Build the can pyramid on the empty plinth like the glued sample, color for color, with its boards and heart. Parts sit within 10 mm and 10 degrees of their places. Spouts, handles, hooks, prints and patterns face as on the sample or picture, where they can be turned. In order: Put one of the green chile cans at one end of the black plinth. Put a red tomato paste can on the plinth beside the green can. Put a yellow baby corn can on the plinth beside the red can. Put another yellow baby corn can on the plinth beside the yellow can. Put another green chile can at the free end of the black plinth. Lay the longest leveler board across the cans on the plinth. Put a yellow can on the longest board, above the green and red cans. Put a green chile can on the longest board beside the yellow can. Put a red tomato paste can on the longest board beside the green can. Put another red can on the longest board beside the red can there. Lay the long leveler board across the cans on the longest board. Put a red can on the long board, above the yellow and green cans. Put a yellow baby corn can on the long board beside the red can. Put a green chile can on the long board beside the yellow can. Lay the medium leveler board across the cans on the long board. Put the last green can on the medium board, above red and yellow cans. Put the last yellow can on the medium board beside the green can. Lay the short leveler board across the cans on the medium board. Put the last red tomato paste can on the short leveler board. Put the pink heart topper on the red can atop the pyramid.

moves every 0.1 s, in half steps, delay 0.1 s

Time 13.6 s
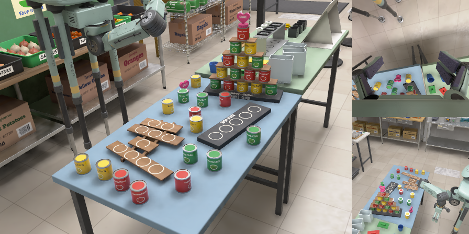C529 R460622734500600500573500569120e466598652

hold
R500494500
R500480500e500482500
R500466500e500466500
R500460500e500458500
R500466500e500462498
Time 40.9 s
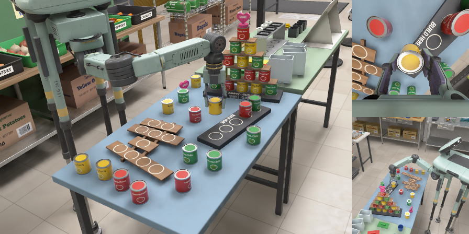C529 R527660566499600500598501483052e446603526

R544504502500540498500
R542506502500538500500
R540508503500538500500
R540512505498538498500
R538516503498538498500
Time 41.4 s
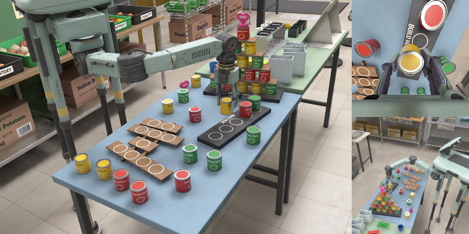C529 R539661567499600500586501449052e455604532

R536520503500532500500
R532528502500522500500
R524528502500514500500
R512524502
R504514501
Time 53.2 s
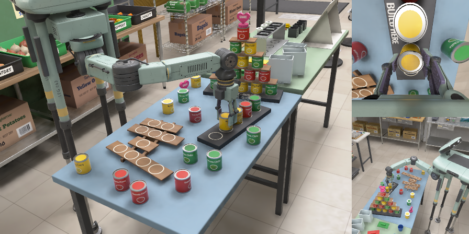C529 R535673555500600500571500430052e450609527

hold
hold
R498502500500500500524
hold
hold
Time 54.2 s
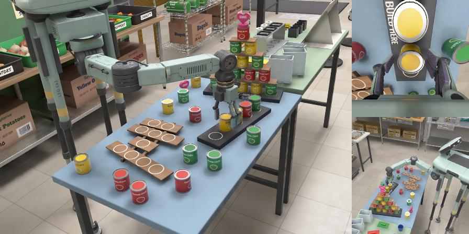C529 R535674555500600500571500430076e449610527

R496458497
R490442490500502500500
R481440480500510500500
R475454471500522502500
R472470466500532502500
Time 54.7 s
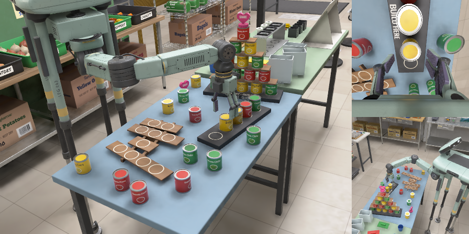C529 R533662553501600500569499428076e447604526

R470478464500536500500
R468484464500536500500
R468488466500536500500
R468488464500538500500
R468490464500538500500
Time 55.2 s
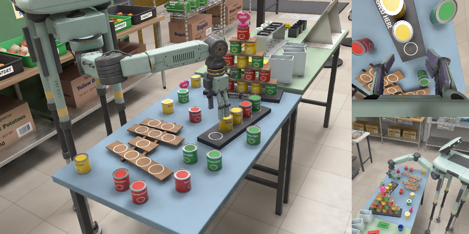C529 R525656544500600500543499410076e437600522

R468494462500538500500
R468496462502538502500e466502488
R468500464502538502500
R468504464500536500500
R468506464500536500500
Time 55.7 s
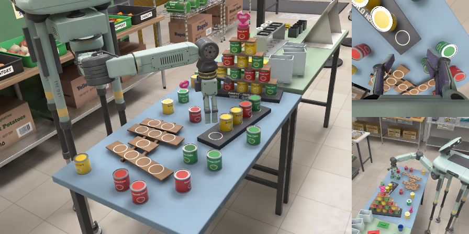C529 R516655533500600500505500400076e426599518

R466508461500538500500
R468510462500538500500
R470512464500536500500
R470514466500536502500
R470516466500536502500
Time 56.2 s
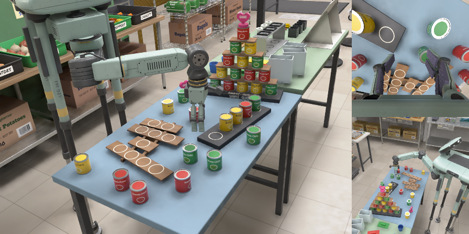C529 R508657524500600500474500403076e418599516

R470518464500536500500
R472522466500534500500
R475528469500528500500
R478534474500520500500
R483530483500510500500
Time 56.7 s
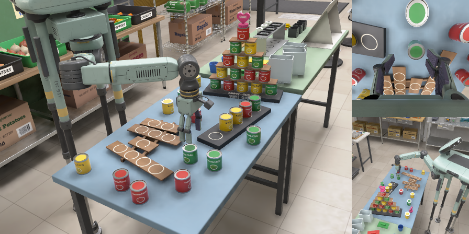C529 R500664514500600500444500417076e409601514

R490524490
R497514495
R500506500
hold
hold
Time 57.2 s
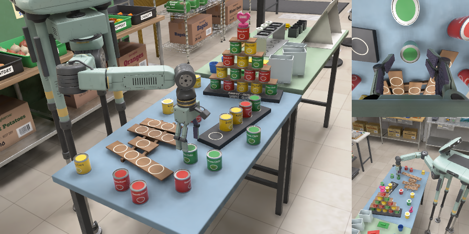C529 R498668512500600500441500419076e408602514

hold
R500514500
R500528500
R502540500
R502542498
R500534500
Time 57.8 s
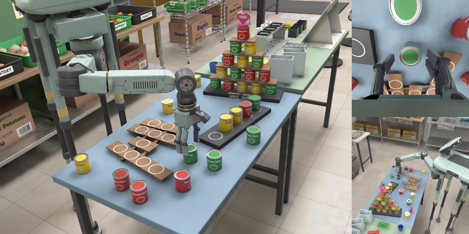C529 R498673512500600500441500419076e408605513

R500522500
R500510500
hold
hold
hold
hold
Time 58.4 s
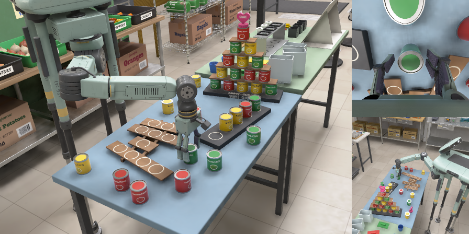C529 R498679512500600500441500419076e409607513

R500500500498500500460
R500500500500500500460
R500500500500500500460
R500500500500500500460
R500500500500500500460
R500500500500502500460
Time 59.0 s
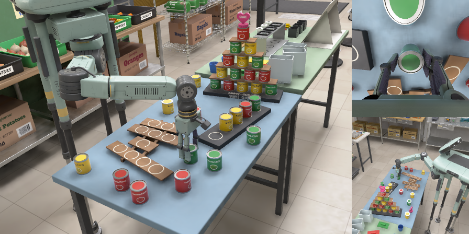C529 R498679512500600500441500419053e409607513

R500500500500500500490
R500500500500500500490
R500492500500500500490
R500476500
R503458505500496500500
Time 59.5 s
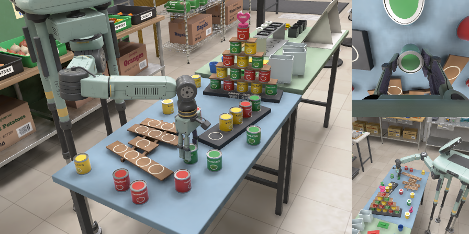C529 R498678512500600500441500419052e409607513

R512444514500490500500
R516446521500480500500
R518458522500468500500
R518470522500462500500
R520476524500460500500
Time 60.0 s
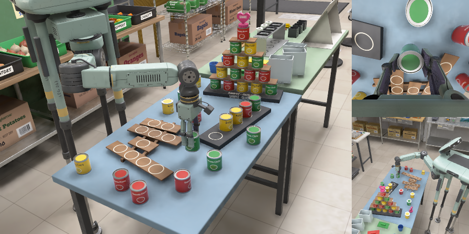C529 R501666516500600500453500412052e411601514

R522480526500462500500
R522482526500462500500
R524484527500460500500
R524488527500460500500
R523490529500460500500
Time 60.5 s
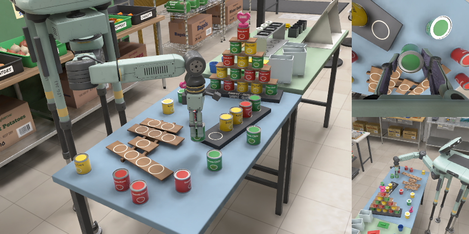C529 R507661522500600500488500401052e417600515

R523492531500460500500
R525496529500462500500
R525500529500462500500
R525502529500460500500
R523504529500460500500
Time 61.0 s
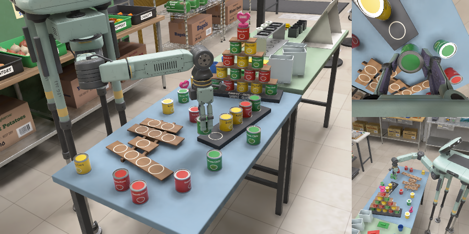C529 R514660531500600500528500404052e426601517

R523506529500462500500
R523510529500462500500
R523514529500462500500
R522516526500462498500
R520520524500468498500
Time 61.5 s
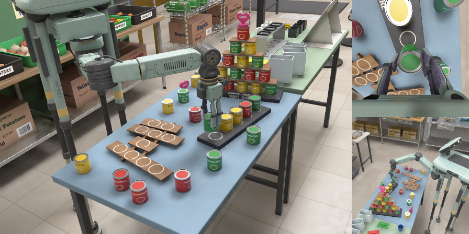C529 R520662538500600500558500418052e432603519

R516524521500478500500
R513526517500486500500
R508524510
R503516505
hold
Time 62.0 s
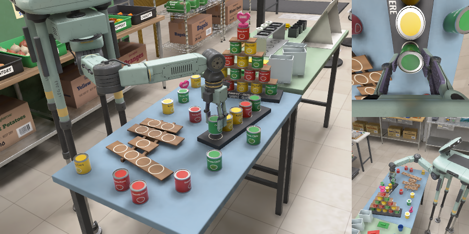C529 R524669543500600500572499431052e436607520

R500500500
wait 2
R498510500
R498520500
R500522500
R500514500
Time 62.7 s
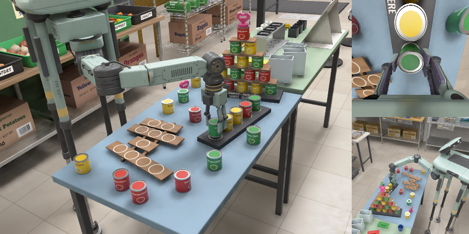C529 R524672543501600500572499431052e436608520

R500506500
hold
hold
R500502500500500502520
hold
hold
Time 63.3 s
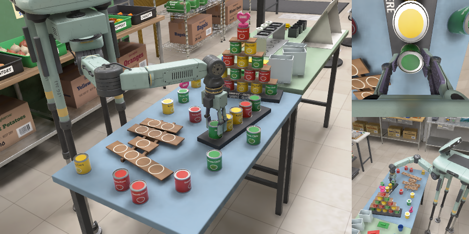C529 R524674543500600500572500431052e436609520

hold
hold
hold
R500490500
R500476500
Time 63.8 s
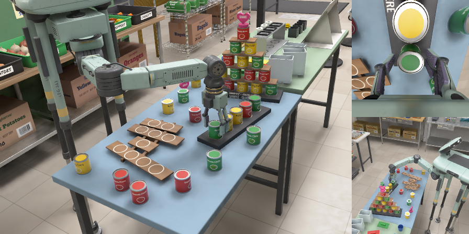C529 R524674543500600500572500431072e437609520

R494456497
R485442493500502500500
R470440486502510500500e467480490
R453452479502522500500e452482485
R444470475500532500500
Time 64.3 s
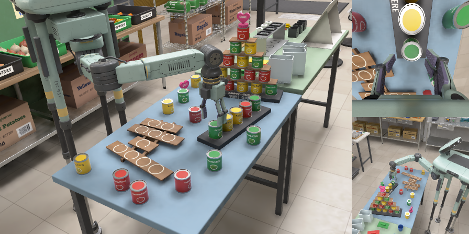C529 R520662542500600500570500429072e433604519

R444480475500536500500
R445488478500538500500
R444492475500538502500
R444494475500538502500
R444494475502538500500
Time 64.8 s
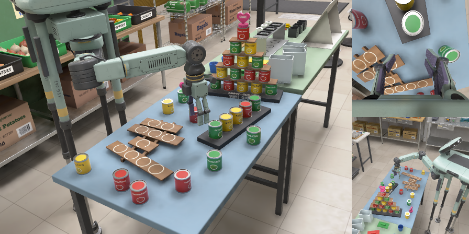C529 R505657535500600500543499410072e417600515

R444498475502538500500
R444500475500538500500
R445500476500538502500
R445502478500538502500
R445506478500538500500
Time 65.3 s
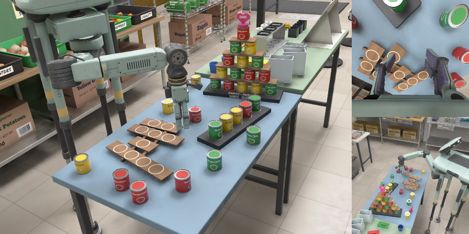C529 R490656528500600500509500400072e401598514

R444510475500538500500
R444510475502538500500
R445512478502538500500
R447514478500538502500
R445516476500538502500
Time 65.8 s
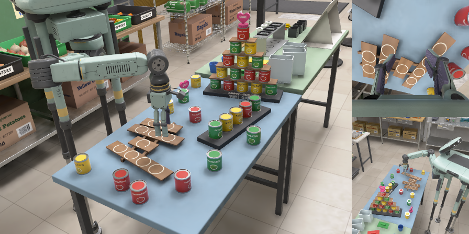C529 R476659522501600500474501404072e385597516

R445518478500538500500
R447518478500538500500e447510513
R447522478500538500500
R447526476500536502500
R451530479500528502500
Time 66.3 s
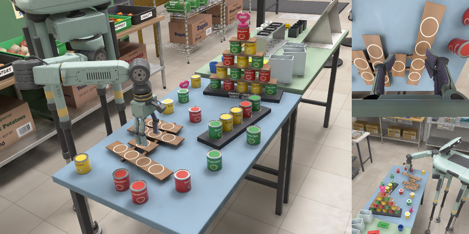C529 R461664516501600500441500419072e370598519

R460532483500516500500
R470532488500508500500
R485524493
R494516497
R500508500500500500500
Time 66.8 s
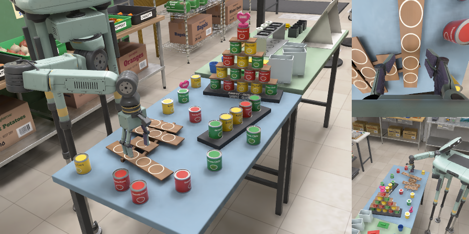C529 R452671512500600500430500429072e362601522

hold
hold
R500512500
R500528500
R500540500
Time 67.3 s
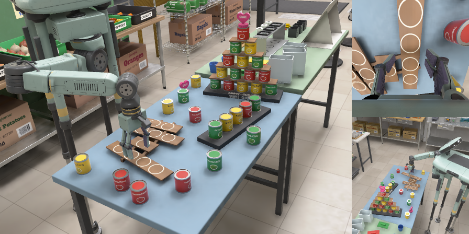C529 R451673512500600500430500429072e362602522

R500542500
R500534500
R500522500
hold
R500502500
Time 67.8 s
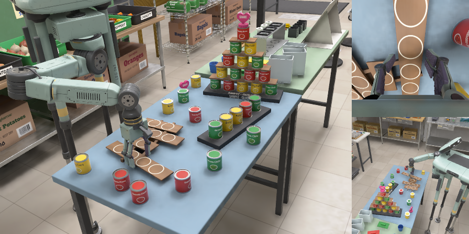C529 R452682512500600500430500429072e363606521

hold
hold
R500500500500500500460
R500500500500500500460
R500500500500500500460
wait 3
R500500500500500500460
R500500500500500500460
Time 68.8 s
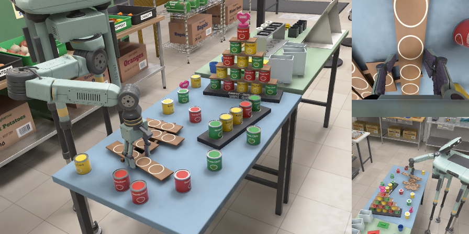C529 R452683512500600500430500429061e363607521

R500500500500500500460
R500500500500500500490
R500500500500500500490
R500500500500500500490
R500490500
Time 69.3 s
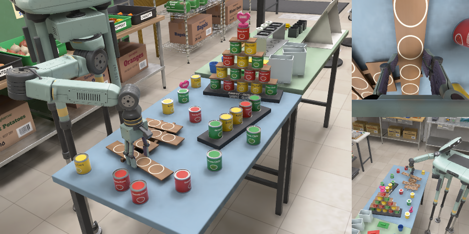C529 R452683512500600500430500429057e363606521

R500474500
R508454503
R518438511500498500500
R539434521500490500500
R561444536500478500500
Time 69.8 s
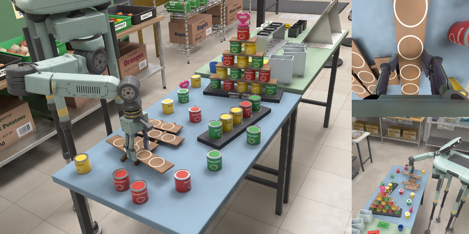C529 R453674513500600500430500428057e364602521

R574458542500468500500
R575470544500462500500
R572478542500462500500
R571480544500462500500
R574482542500462500500
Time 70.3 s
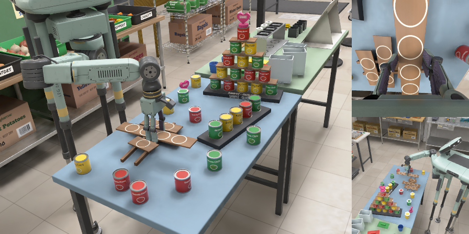C529 R471663524500600500453500412057e382597516

R574482542500460500500
R574484542500462498500
R573488544500462498500e578510496
R573492544500462500500
R573494544500460500500
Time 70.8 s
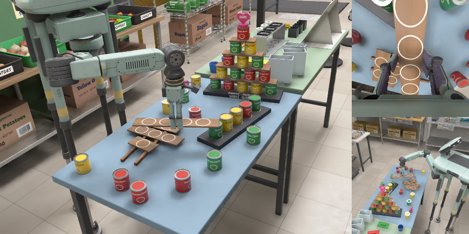C529 R491659535500600500487500401057e403597515

R575496544500460500500
R574498542500462498500
R576498542500462498500
R573498544500462498500
R573498544500462500500
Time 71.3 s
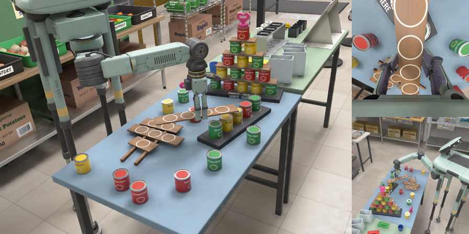C529 R511658547500600500524500403057e426599518

R573500544500460500500
R574502542500462498500
R574502542500462498500
R577502545500462498500
R577506545498466498500
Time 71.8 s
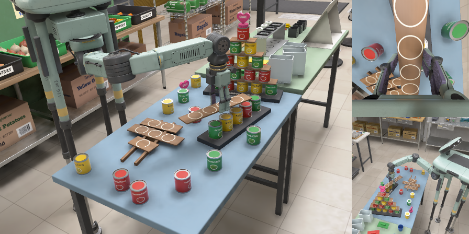C529 R531658559499600500557501418057e447601527

R572510542498474498500
R559514535500486498500
R540514524500494498500
R524514513
R509510504
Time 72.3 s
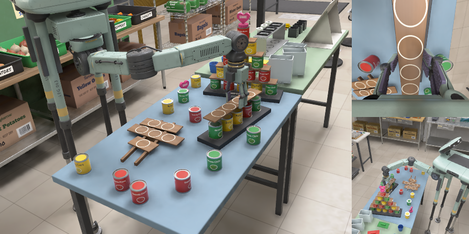C529 R548661569500600500573500431057e463604539

hold
hold
hold
hold
R500510500
R500522500
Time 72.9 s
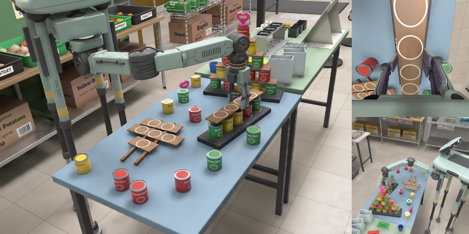C529 R549663569500600500573500431057e464605539

R500524500
R500516500
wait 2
R500500500
hold
R500500500500500500519
